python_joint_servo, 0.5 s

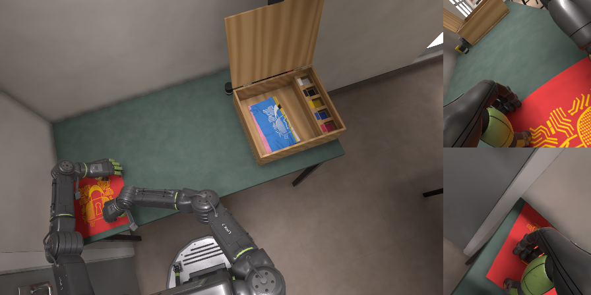R joints 59 -13 -87 54 79 -47 -35, 403 241 15, 2 1 -100, -8 100 1, 42, tips 15 18 124, 21 76 125, 4 75 125, -13 76 122, -27 78 109. L joints 59 23 -50 28 92 -79 -96, 577 247 15, 0 -1 -100, -5 100 -1, 42, tips 16 -18 125, 21 -76 125, 5 -75 126, -12 -76 121, -27 -78 109. Torso joints 469. Base. Camera 173 -168 1194, 32 -6 -95, -28 -96 -3
right.servo_j([1.028, -0.235, -1.525, 0.935, 1.381, -0.819, -0.612])
right.gripper.move(0.042)
right.move_thumb(0.015, 0.018, 0.124)
right.move_index(0.021, 0.076, 0.125)
right.move_middle(0.004, 0.075, 0.125)
right.move_ring(-0.013, 0.076, 0.122)
right.move_little(-0.027, 0.078, 0.109)
left.servo_j([1.038, 0.408, -0.867, 0.493, 1.607, -1.377, -1.683])
left.gripper.move(0.042)
left.move_thumb(0.016, -0.018, 0.125)
left.move_index(0.021, -0.076, 0.125)
left.move_middle(0.005, -0.075, 0.126)
left.move_ring(-0.012, -0.076, 0.121)
left.move_little(-0.027, -0.078, 0.109)
torso.move(0.469)
base.move(0.000, 0.000, 0.000)

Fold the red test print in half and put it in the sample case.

right.servo_j([1.025, -0.238, -1.523, 0.926, 1.384, -0.818, -0.620])
right.gripper.move(0.041)
right.move_thumb(0.015, 0.019, 0.124)
right.move_index(0.021, 0.075, 0.125)
right.move_middle(0.004, 0.076, 0.125)
left.servo_j([1.041, 0.400, -0.867, 0.469, 1.608, -1.377, -1.700])
left.gripper.move(0.011)
left.move_thumb(0.016, -0.036, 0.125)
left.move_index(0.022, -0.062, 0.126)
left.move_middle(0.004, -0.061, 0.127)
left.move_ring(-0.013, -0.059, 0.122)
left.move_little(-0.027, -0.058, 0.109)
